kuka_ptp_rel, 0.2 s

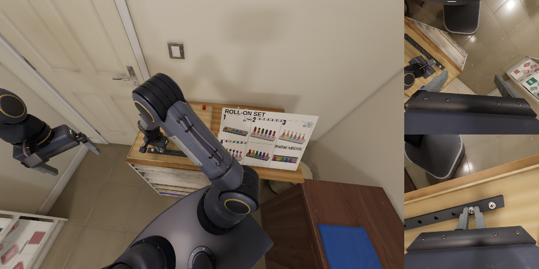R joints -34 59 -29 95 8 36 62, 482 -81 31, 0 0 -100, 79 61 0, 13. L joints -16 13 4 95 -20 80 25, 413 168 324, 0 0 -100, 0 100 0, 110. Torso joints 587. Base. Head -35 55. Camera 32 -41 740, 47 -33 -82, -58 -82 0

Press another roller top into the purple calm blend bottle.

R: PTP_REL {A1 -1.58, A2 -3.48, A3 -1.22, A4 0.37, A5 -0.80, A6 3.31, A7 0.27}
R: GRIP(0.0)
